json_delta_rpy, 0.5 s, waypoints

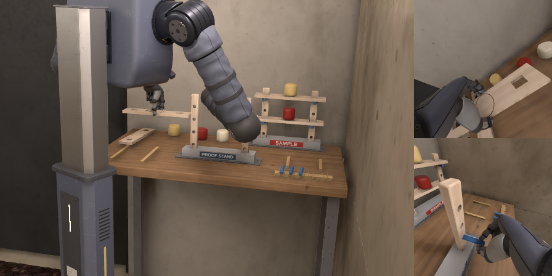R 513 -129 106, 44 20 -87, 42 -91 0, 1, tips 15 36 124, 16 58 125, 7 45 63, -10 42 56, -22 42 51. L 541 330 133, 0 0 -100, -91 -42 0, 52, tips 15 -14 124, 23 -81 125, 6 -81 125, -10 -43 56, -22 -42 51. Base. Camera -997 -1102 585, 77 58 -26, 61 -79 3

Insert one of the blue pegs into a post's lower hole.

{"right": {"position": {"x": 28.1, "y": 13.4, "z": -0.4}, "rotation": {"roll": -0.3, "pitch": -0.1, "yaw": -0.3}, "grip": 0.00, "thumb": {"thumb_x": 0.7, "thumb_y": 7.0, "thumb_z": -2.1}, "index": {"index_x": 0.9, "index_y": -6.2, "index_z": -2.0}, "middle": {"middle_x": 0.0, "middle_y": 0.0, "middle_z": -0.1}, "ring": {"ring_x": -0.5, "ring_y": -0.5, "ring_z": 0.4}, "little": {"little_x": 0.6, "little_y": -0.7, "little_z": -0.2}}, "left": {"position": {"x": 0.2, "y": 0.3, "z": 0.0}, "grip": 0.39, "thumb": {"thumb_x": 2.4, "thumb_y": -30.0, "thumb_z": -7.0}, "index": {"index_x": -1.2, "index_y": 14.1, "index_z": -2.0}, "middle": {"middle_x": 0.0, "middle_y": 15.2, "middle_z": -3.9}, "ring": {"ring_x": -0.3, "ring_y": 0.6, "ring_z": 0.2}, "little": {"little_x": 0.5, "little_y": 0.4, "little_z": 0.0}}}
